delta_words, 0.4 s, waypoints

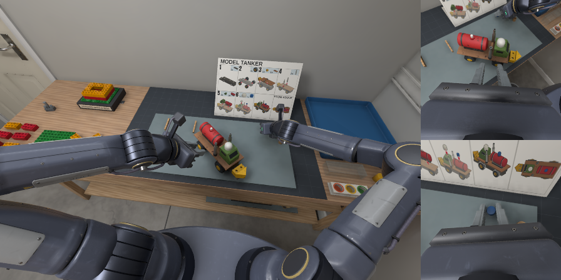R 266 647 590, -10 67 74, 99 0 13, 22. L -41 477 332, 51 71 49, 69 0 -72, 27. Base. Camera 1501, 0 79 61, 100 0 0

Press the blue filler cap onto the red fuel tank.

R up 4 close 22 L right 0 B500500500
